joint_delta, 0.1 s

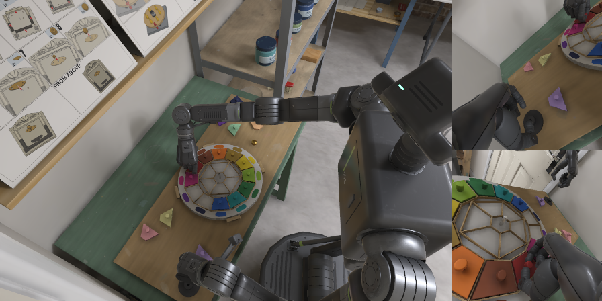R joints 57 19 -37 39 77 -92 -97, 548 -202 35, 0 0 -100, -22 98 0, 2, tips 18 34 106, 18 57 108, 6 46 63, -10 42 56, -22 42 51. L joints 15 11 -5 119 21 -95 -5, 442 189 106, 0 0 -100, -94 34 0, 14, tips 17 -27 106, 17 -68 108, 6 -44 74, -10 -40 66, -21 -39 59. Torso joints 387. Base. Camera 268 398 1051, 14 -56 -82, -98 -16 -6

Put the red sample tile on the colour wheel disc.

R499501500502500500501503t500498500i500503500m500500500r500500500l501500500 L500500500500500500500501t500500500i500499499m500500500r500500500l500500500 B500500500
